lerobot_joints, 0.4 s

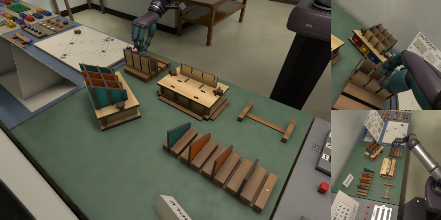R joints 42 74 -45 66 -66 -75 63, 486 -514 891, 36 1 -93, 93 0 36, 13, tips 15 33 125, 24 60 125, 6 61 125, -10 41 66, -21 39 59. Torso joints 713. Base. Camera 1015 41 1277, -55 -47 -69, -63 78 -2
{"j1.pos": 42.5, "j2.pos": 74.2, "j3.pos": -44.7, "j4.pos": 65.8, "j5.pos": -66.5, "j6.pos": -75.1, "j7.pos": 63.0, "grip.pos": 13, "thumb_x.pos": 15.1, "thumb_y.pos": 32.9, "thumb_z.pos": 124.8, "index_x.pos": 23.8, "index_y.pos": 60.5, "index_z.pos": 125.4, "middle_x.pos": 6.2, "middle_y.pos": 60.6, "middle_z.pos": 125.5, "ring_x.pos": -9.7, "ring_y.pos": 40.6, "ring_z.pos": 65.8, "little_x.pos": -21.0, "little_y.pos": 39.0, "little_z.pos": 59.5, "t1.pos": 712.6, "forward.pos": 0.0, "left.pos": 0.0, "turn_left.pos": 0.0}

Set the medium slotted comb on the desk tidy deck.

{"j1.pos": 42.8, "j2.pos": 74.9, "j3.pos": -44.3, "j4.pos": 65.3, "j5.pos": -65.8, "j6.pos": -74.7, "j7.pos": 62.4, "grip.pos": 13, "thumb_x.pos": 15.3, "thumb_y.pos": 32.9, "thumb_z.pos": 124.8, "index_x.pos": 23.9, "index_y.pos": 60.9, "index_z.pos": 125.5, "middle_x.pos": 6.2, "middle_y.pos": 61.1, "middle_z.pos": 125.5, "ring_x.pos": -9.7, "ring_y.pos": 40.6, "ring_z.pos": 65.8, "little_x.pos": -21.6, "little_y.pos": 39.1, "little_z.pos": 59.1, "t1.pos": 712.6, "forward.pos": 0.0, "left.pos": 0.0, "turn_left.pos": 0.0}
